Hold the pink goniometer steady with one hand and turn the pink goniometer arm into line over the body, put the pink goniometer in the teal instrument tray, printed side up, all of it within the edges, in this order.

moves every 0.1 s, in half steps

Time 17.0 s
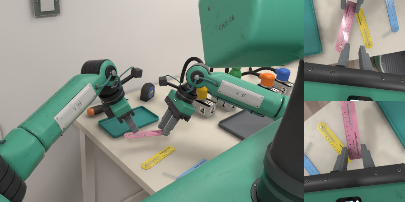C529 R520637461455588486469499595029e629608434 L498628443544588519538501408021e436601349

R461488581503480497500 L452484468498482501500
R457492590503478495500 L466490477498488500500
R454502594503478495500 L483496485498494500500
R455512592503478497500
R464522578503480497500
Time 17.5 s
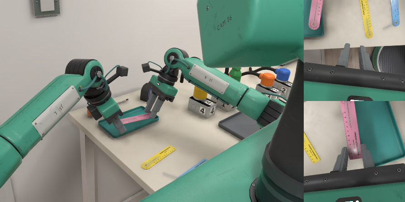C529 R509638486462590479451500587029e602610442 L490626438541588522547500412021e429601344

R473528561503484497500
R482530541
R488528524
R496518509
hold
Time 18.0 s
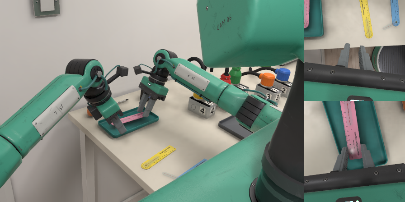C529 R504645496465591477445499583029e589609444 L491626438541588522547500412021e429601344

R500498498
hold
R500498498
R498508501
R497516505
R497516503
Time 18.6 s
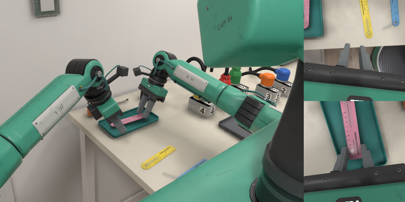C529 R503647497465591477445499583029e588609444 L491626438541588522547500412021e429601344

R498512500502500499500
R499508498
hold
R500500498
hold
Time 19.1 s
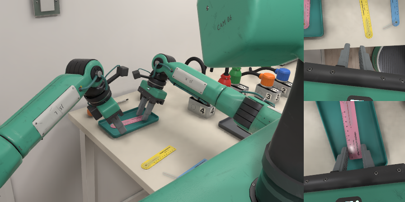C529 R503650498465591478445499583029e588610444 L491626438541588522547500412021e429601344

hold
hold
R499496496500500500513
hold
hold
hold
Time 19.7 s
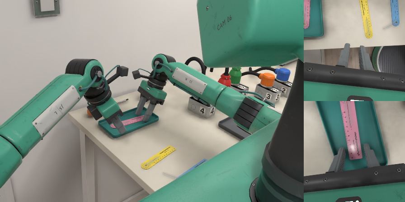C529 R503650498465591478445499583042e588610444 L491626438541588522547500412021e429601344

R500486498
R502466499
R506438501
R511410505
R513404507
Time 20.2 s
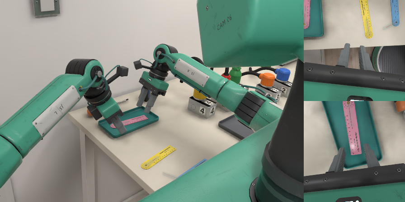C529 R504638498465591478445499583042e588605445 L491626438541588522547500412021e429601344

R509422504
R504450499
R502478499
R500494498
hold
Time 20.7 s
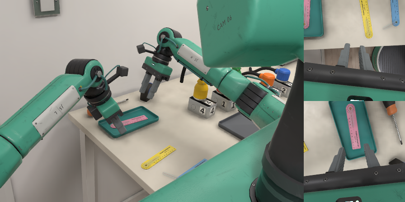C529 R506627499465591478445499583042e588600446 L491626438541588522547500412021e429601344

hold
hold
hold
hold
hold
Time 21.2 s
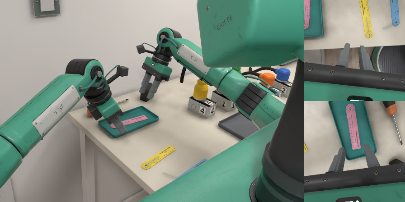C529 R506627499465591478445499583042e588600446 L491626438541588522547500412021e429601344

hold
hold
hold
hold
hold
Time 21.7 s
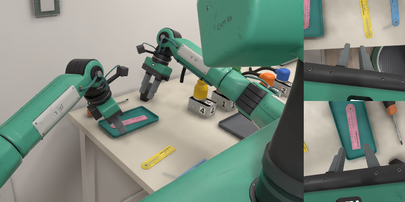C529 R506627499465591478445499583042e588600446 L491626438541588522547500412021e429601344

done
